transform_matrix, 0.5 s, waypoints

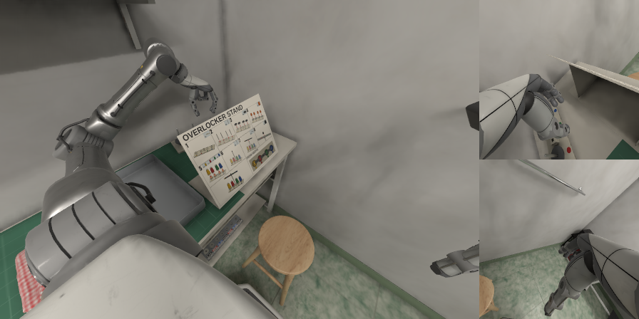R 350 -161 321, 0 0 -100, 54 -84 0, 104, tips 9 -10 133, 25 112 135, 7 113 135, -11 113 131. L 503 540 237, 0 0 -100, -95 30 0, 47, tips 13 -19 134, 26 -82 136, 7 -82 135, -11 -44 71. Base. Camera 118 53 551, 56 45 -70, 62 -78 0
right matrix: 0.842 0.540 0.002 0.350 0.540 -0.842 0.000 -0.161 0.002 0.001 -1.000 0.321; gripper: 0.104; thumb: 0.009 -0.010 0.133; index: 0.025 0.112 0.135; middle: 0.007 0.113 0.135; ring: -0.011 0.113 0.131
left matrix: -0.299 -0.954 -0.003 0.503 -0.954 0.299 0.000 0.540 0.000 0.003 -1.000 0.237; gripper: 0.047; thumb: 0.013 -0.019 0.134; index: 0.026 -0.082 0.136; middle: 0.007 -0.082 0.135; ring: -0.011 -0.044 0.071
base: 0.000 0.000 0.000

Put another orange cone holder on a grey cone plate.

right matrix: 0.842 0.540 0.003 0.349 0.540 -0.842 0.000 -0.161 0.002 0.002 -1.000 0.322
left matrix: -0.299 -0.954 -0.002 0.503 -0.954 0.299 0.000 0.541 0.001 0.002 -1.000 0.237; thumb: 0.014 -0.019 0.134; ring: -0.011 -0.044 0.070
base: -0.012 -0.015 0.154
